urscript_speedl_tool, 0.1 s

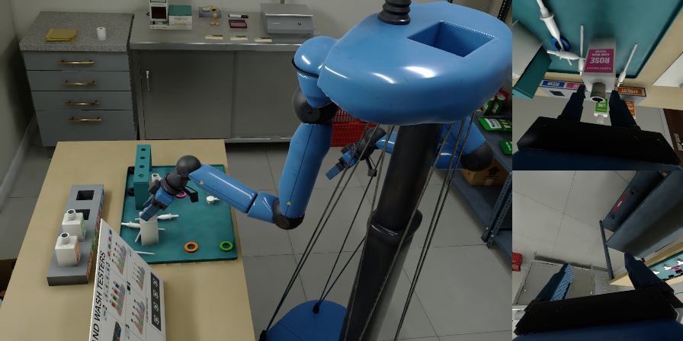R 373 1031 1481, -39 85 35, -67 0 -74, 94. L -274 1030 1192, -59 80 2, -3 0 -100, 45. Base. Camera 1160, 4 58 81, 100 -7 0

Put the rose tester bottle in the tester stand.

speedl(in_tool([0.000, 0.000, 0.000, 0.00, 0.00, 0.00]), a=5) # right
rq_move(0) # right
speedl(in_tool([-0.006, -0.001, -0.003, 0.00, 0.00, 0.00]), a=5) # left
rq_move(242) # left
set_base([0.000, 0.000, 0.00])
